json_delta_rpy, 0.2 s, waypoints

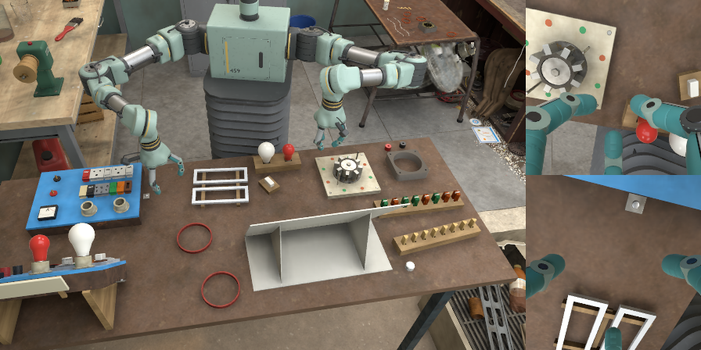R 507 -224 900, -3 6 -100, -100 4 3, 97, tips 0 -57 146, 49 28 146, -48 28 147. L 388 293 1005, -2 0 -100, 83 -55 -2, 36, tips 0 26 147, 23 -13 147, -23 -13 147. Base. Camera 1386 198 1903, -68 -7 -73, -11 99 1

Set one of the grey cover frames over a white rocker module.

{"right": {"position": {"x": -14.3, "y": 83.7, "z": 0.7}, "rotation": {"roll": -1.5, "pitch": -0.5, "yaw": 5.5}, "thumb": {"thumb_x": 0.0, "thumb_y": 0.8, "thumb_z": -0.1}, "index": {"index_x": -0.3, "index_y": 0.0, "index_z": -0.1}, "middle": {"middle_x": -0.4, "middle_y": 0.1, "middle_z": 0.0}}, "left": {"position": {"x": -0.3, "y": -0.1, "z": -0.1}, "grip": 0.25, "thumb": {"thumb_x": 0.0, "thumb_y": 0.4, "thumb_z": 0.4}, "index": {"index_x": 0.6, "index_y": 0.0, "index_z": 0.2}, "middle": {"middle_x": 0.1, "middle_y": 0.1, "middle_z": 0.0}}, "base": {"forward": 0.0, "left": -0.2, "turn_left": 0.0}}
